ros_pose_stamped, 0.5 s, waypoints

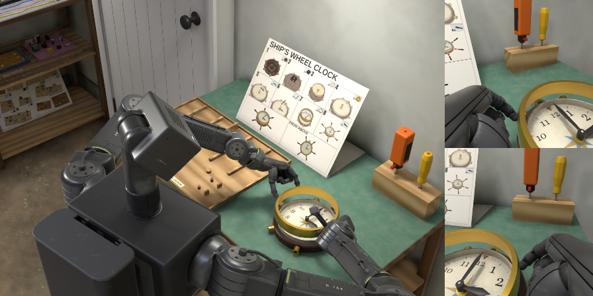R 530 -181 871, 22 60 -77, 94 -34 0, 42, tips 10 1 104, 12 75 106, 5 37 61, -8 34 54, -18 33 49. L 587 -15 871, -22 -60 -77, -94 34 0, 41, tips 11 -3 105, 11 -77 105, 5 -37 61, -8 -34 54, -18 -33 49. Base. Camera -530 -652 2054, 61 48 -63, 61 -79 -1
right_pose: {position: {x: 0.5297, y: -0.1806, z: 0.8713}, orientation: {x: -0.770, y: -0.539, z: -0.280, w: 0.194}}
right_gripper: {position: 0.0418}
right_thumb: {thumb_x: 0.0104, thumb_y: 0.0014, thumb_z: 0.1044}
right_index: {index_x: 0.0119, index_y: 0.0750, index_z: 0.1055}
right_middle: {middle_x: 0.0051, middle_y: 0.0367, middle_z: 0.0614}
right_ring: {ring_x: -0.0083, ring_y: 0.0336, ring_z: 0.0543}
right_little: {little_x: -0.0181, little_y: 0.0329, little_z: 0.0489}
left_pose: {position: {x: 0.5871, y: -0.0146, z: 0.8713}, orientation: {x: 0.541, y: -0.769, z: 0.197, w: 0.279}}
left_gripper: {position: 0.0414}
left_thumb: {thumb_x: 0.0110, thumb_y: -0.0027, thumb_z: 0.1047}
left_index: {index_x: 0.0115, index_y: -0.0766, index_z: 0.1052}
left_middle: {middle_x: 0.0051, middle_y: -0.0369, middle_z: 0.0606}
left_ring: {ring_x: -0.0079, ring_y: -0.0344, ring_z: 0.0539}
left_little: {little_x: -0.0179, little_y: -0.0329, little_z: 0.0491}
base: {forward: 0.0000, left: 0.0000, turn_left: 0.000}

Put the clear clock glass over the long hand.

right_pose: {position: {x: 0.5274, y: -0.1857, z: 0.8691}, orientation: {x: -0.770, y: -0.540, z: -0.279, w: 0.194}}
right_gripper: {position: 0.0410}
right_thumb: {thumb_x: 0.0122, thumb_y: 0.0020, thumb_z: 0.1046}
right_index: {index_x: 0.0131, index_y: 0.0745, index_z: 0.1057}
right_middle: {middle_x: 0.0051, middle_y: 0.0367, middle_z: 0.0613}
right_ring: {ring_x: -0.0083, ring_y: 0.0338, ring_z: 0.0549}
right_little: {little_x: -0.0177, little_y: 0.0329, little_z: 0.0494}
left_pose: {position: {x: 0.5852, y: -0.0217, z: 0.8681}, orientation: {x: 0.539, y: -0.770, z: 0.197, w: 0.280}}
left_gripper: {position: 0.0405}
left_thumb: {thumb_x: 0.0127, thumb_y: -0.0032, thumb_z: 0.1049}
left_index: {index_x: 0.0130, index_y: -0.0759, index_z: 0.1051}
left_middle: {middle_x: 0.0051, middle_y: -0.0369, middle_z: 0.0611}
left_ring: {ring_x: -0.0080, ring_y: -0.0340, ring_z: 0.0542}
left_little: {little_x: -0.0174, little_y: -0.0330, little_z: 0.0499}
